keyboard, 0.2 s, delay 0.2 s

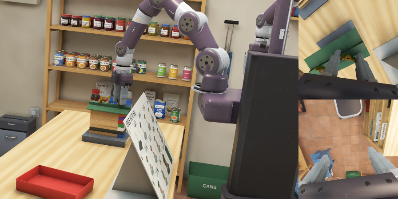R 505 254 1748, 0 100 0, -100 0 1, 94. L -83 424 1672, -1 100 0, 62 0 -79, 38. Base. Camera 611, 2 24 97, 99 -10 0

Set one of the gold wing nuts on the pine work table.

L> a1 r1 x8
